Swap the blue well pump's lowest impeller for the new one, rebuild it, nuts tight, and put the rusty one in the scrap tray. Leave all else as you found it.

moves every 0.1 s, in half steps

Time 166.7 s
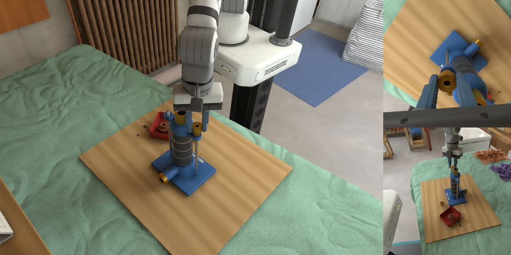C545 R504629377500600500400500494026e522516451

R500500500502602500500
R500500500502602500500
R500500500502604500500
R500500500502604500500
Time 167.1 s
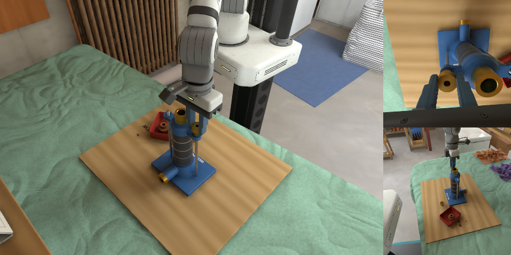C545 R504629377500600500431500573026e522516451

R500500500502604500500
R500500500502602500500
R500500500502602500500
R500500500502604500500
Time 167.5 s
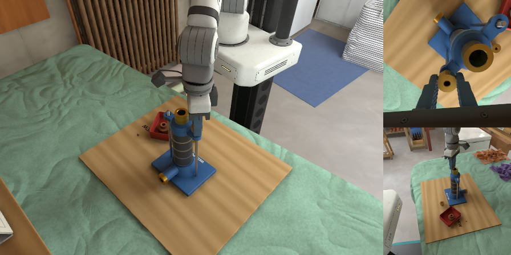C545 R504630377500600500502500600026e522516451

R500500500502604500500
R500500500502604500500
R500500500502602500500
R500500500502602500500
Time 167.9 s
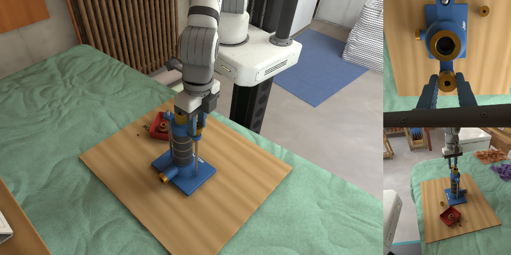C545 R504630377500600500571500570026e522516451

R500500500502604500500
R500500500500604498500
R500500500500596498500
R500500500500560498500
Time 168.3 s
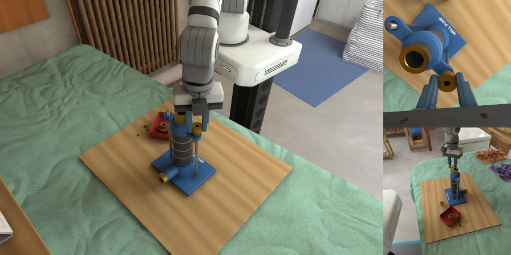C545 R504630377500600500600500506026e522516451

R500500500500522498500
hold
hold
R500500500500494498510
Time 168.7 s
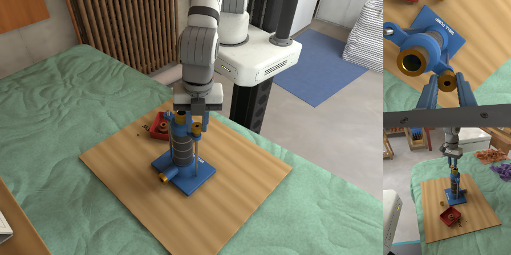C545 R504630377500600500600500502026e522516451

R500500500500482498509
R500500500500448498500
R500500500500416500500
R500500500500400500500
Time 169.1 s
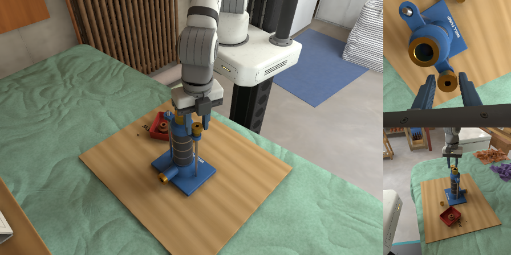C545 R504630377500600500589500546035e522516451

R502500500500396500500
R500500500500396500500
R500498502500398500500
R500498502500398500500
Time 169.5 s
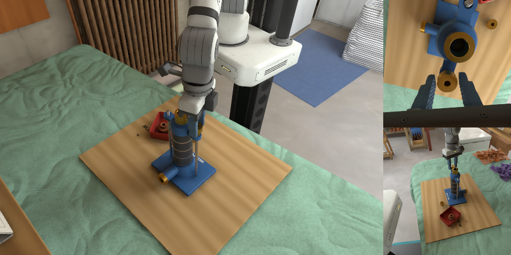C545 R504630377500600500531500595035e522516451

R500500500500396500500
R500500500500396500500
R500500500500398500500
R500500500500398500500
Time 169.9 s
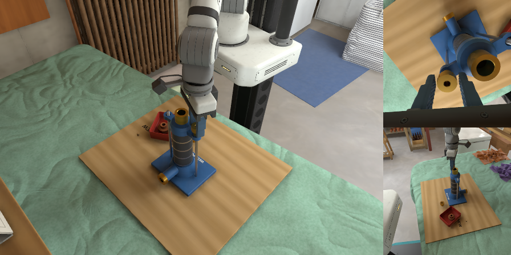C545 R504630377500600500455500589035e522516451

R500500500500396500500
R500500500500396500500
R500500500500398500500
R500498500500398500500
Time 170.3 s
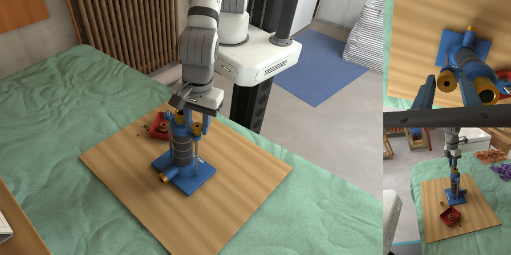C545 R504630377500600500405500532035e522516450

R500498500500398500500
R500500500500396500500
R500500502500396500500
R500500500500398500500
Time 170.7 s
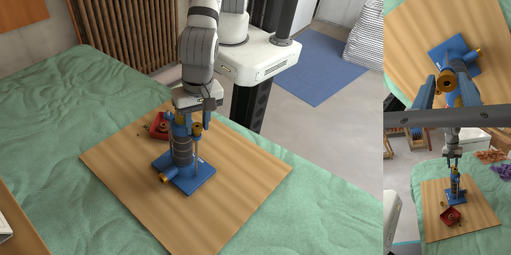C545 R504630377500600500410500456035e522516451

R500500500500398500500
R500500500500396500500
R500500500500396500500
R500498500500398500500
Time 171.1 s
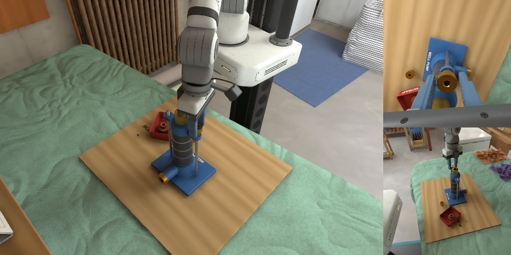C545 R504630377500600500467500406035e522516450

R500498500500404500500
R500500500500440500500
hold
R500500500500498500500
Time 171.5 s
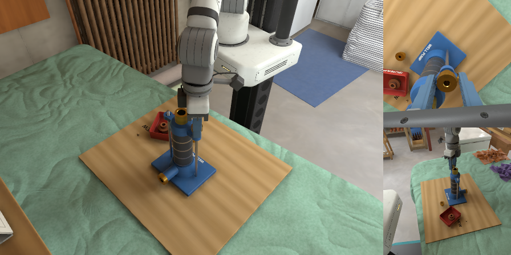C545 R504630377500600500502500400035e522516450

hold
R500498502500500500465
R502500502500506500500
R500500500500518500500
R500500500500550500500
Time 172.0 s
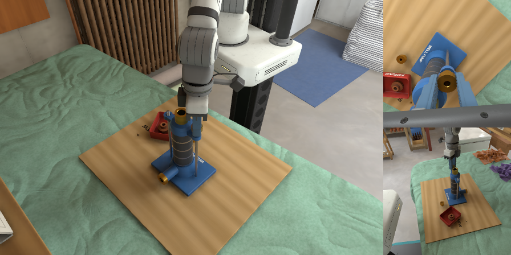C545 R504630377500600500496500400027e522516450

R500500500500584500500
R500500500500600500500
R500500500500604500500
R500500500500604500500
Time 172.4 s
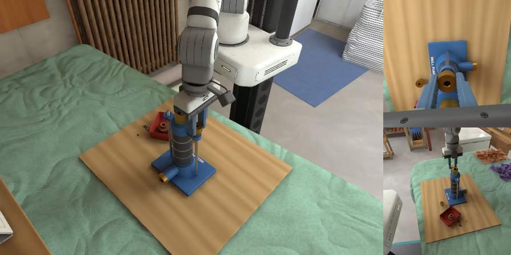C545 R504630377500600500426500433026e522516450

R500500500500604500500
R500500500500602500500
R500500500500602500500
R500500500500604500500
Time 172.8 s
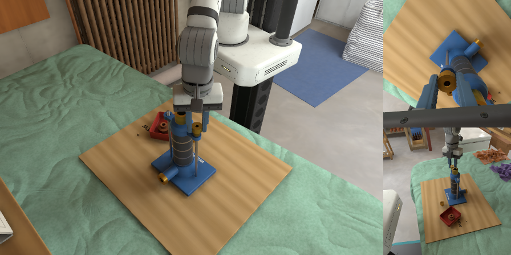C545 R504630377500600500400500503026e522516450

R500500500502604500500
R500500500502602500500
R500500500502602500500
R500500500502604500500
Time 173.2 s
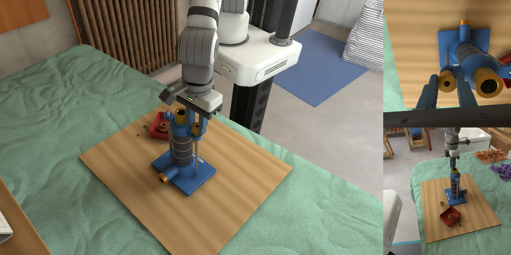C545 R504630377500600499431500572026e522516450

R500500500502604500500
R500500500502604500500
R500500500502602500500
R500500500502602500500
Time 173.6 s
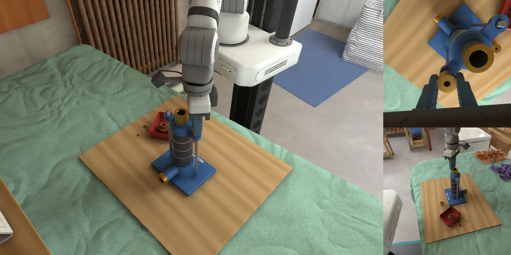C545 R504630377500600499501501600026e522516451

R500500500502604500500
R502500500502604500500
R502500500502604498500
R500500500502602498500
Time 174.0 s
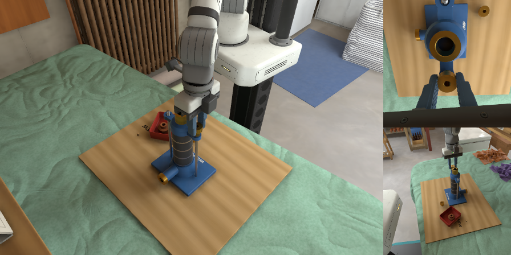C545 R504630377500600500571500570026e522516450

R500500500502602498500
R500500500500604498500
R500500500500598498500
R500500500500560498500
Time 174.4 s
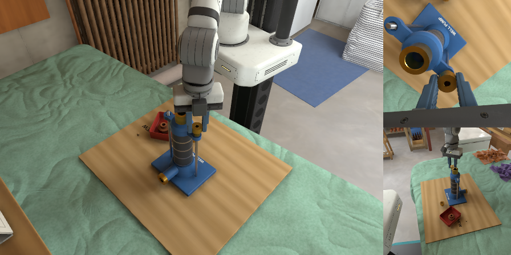C545 R504630377500600500600500506026e522516450

R500500500500522498500
hold
hold
R500500500500498498516
hold
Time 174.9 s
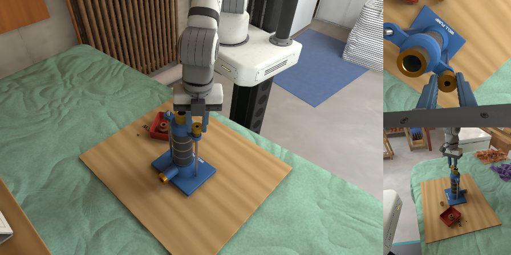C545 R504630377500600500600500502026e522516450

hold
hold
hold
hold
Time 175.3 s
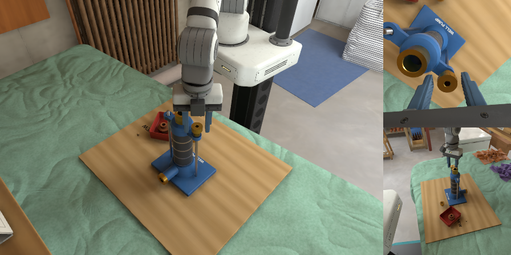C545 R504630377500600500600500503042e522516450

R500496500
R500480500
R500462502
R501446504500496500500
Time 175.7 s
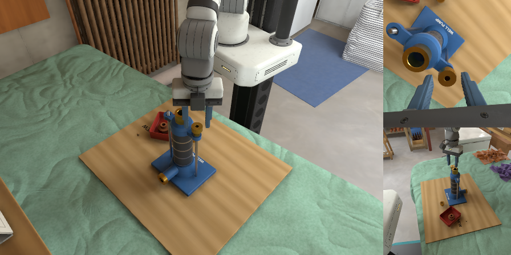C545 R504626377500600500600500503042e522514452

R500436512500484500500
R499440534500458500500
R498450557500432500500
R498466575500418500500
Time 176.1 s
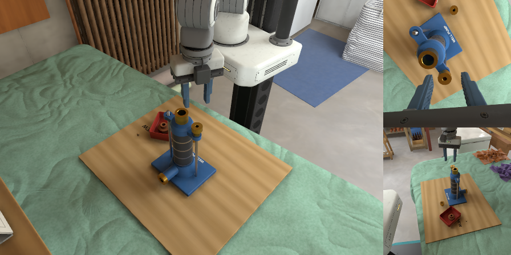C545 R503612386500600499592500539042e524507462

R497486583500412500500
R497514585500408500500
R497540583500406500500
R498560573500402500500
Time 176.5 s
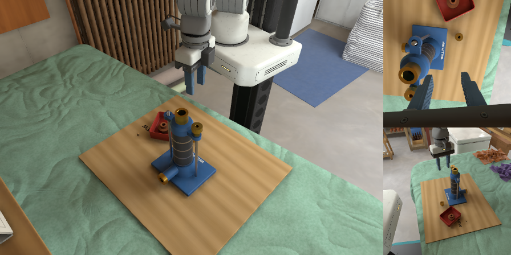C545 R503617404500600499545500589042e525501474

R496574561500400502500
R498586547502400502500
R499592536502400500500
R499596524500400500500
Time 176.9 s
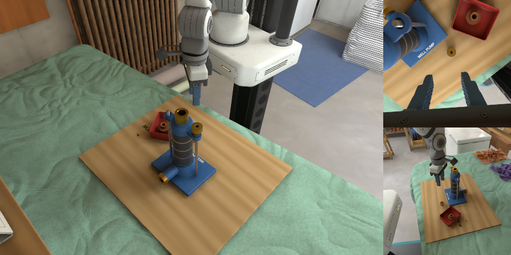C545 R502636414500600500472500596042e522504470

R498596518500400500500
R500598514500400500500
R499598508500404500500
R501594506500420500500
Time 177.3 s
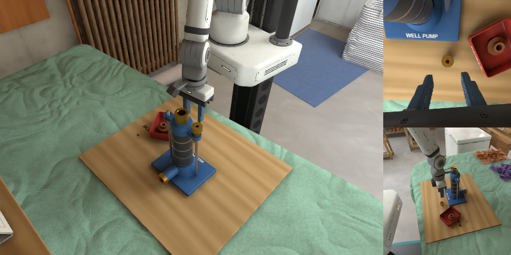C545 R502655416500600500419500559042e516513456

R501584504500440500500
R500566502500468500500
R500548500498490500500
R500526500
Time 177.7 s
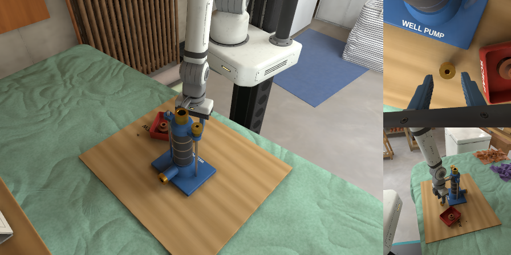C545 R502672417500600500406500534042e512523445

R500508500500500500500
hold
hold
R500516500
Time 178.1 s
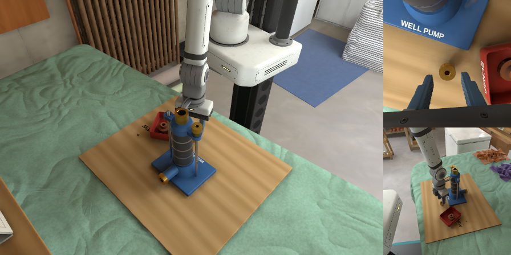C545 R502672417500600500406500534042e512524444

R500534500
R500540498
R500534498
R500518500
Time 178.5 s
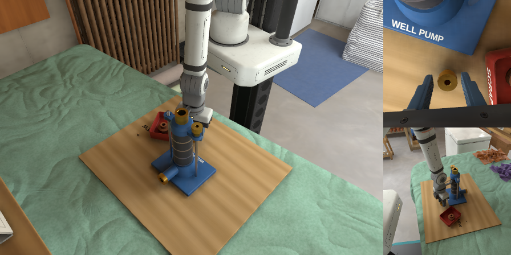C545 R502680417500600500406500534042e510530439

hold
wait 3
R500500500500500500460
R500500500500500500460
R500500500500500500460
